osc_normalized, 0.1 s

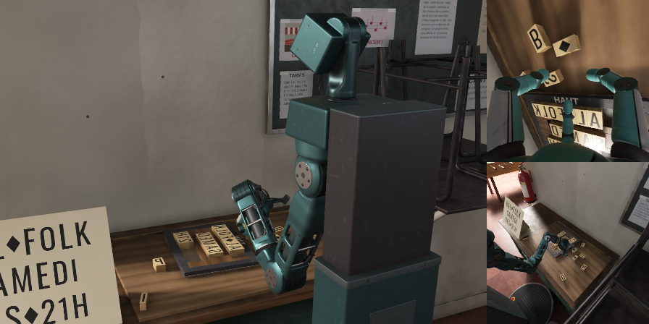R 537 -92 79, 33 -28 -90, -56 71 -42, 68, tips 0 -43 153, 37 21 152, -37 21 152. Base. Camera -847 669 765, 86 -43 -28, -45 -89 1

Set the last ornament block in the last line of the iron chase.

[0.007, -0.118, -0.002, 0.016, 0.037, -0.256, 0.08, 0.000, 0.000, 0.000, 0.000, 0.000, 0.000, 0.000, 0.000, 0.000, 0.000, 0.000, 0.000]
